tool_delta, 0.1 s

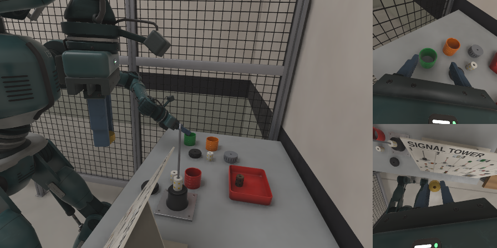R -121 133 289, 0 100 1, 19 1 -98, 27. L 5 364 874, 73 58 35, 43 0 -90, 78. Base. Camera 1217, 2 36 93, 100 -5 0

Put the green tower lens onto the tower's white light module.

R500500500500500500473 L506483511505500498500 B500500500
